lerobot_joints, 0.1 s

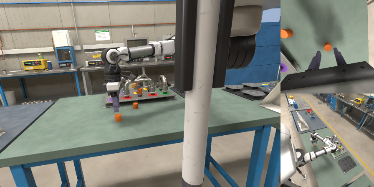R joints 10 93 -93 122 -89 86 29, 499 320 65, 1 0 -100, -99 12 -1, 42. Torso joints 673. Base. Camera -150 311 313, 95 -15 -29, -17 -98 -6
{"j1.pos": 9.5, "j2.pos": 93.3, "j3.pos": -92.5, "j4.pos": 121.9, "j5.pos": -88.9, "j6.pos": 86.4, "j7.pos": 28.9, "grip.pos": 38, "t1.pos": 672.5, "forward.pos": 0.0, "left.pos": 0.0, "turn_left.pos": 0.0}

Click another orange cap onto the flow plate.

{"j1.pos": 9.6, "j2.pos": 93.1, "j3.pos": -92.8, "j4.pos": 122.2, "j5.pos": -89.1, "j6.pos": 86.2, "j7.pos": 29.1, "grip.pos": 38, "t1.pos": 672.6, "forward.pos": -0.1, "left.pos": 0.2, "turn_left.pos": 0.0}
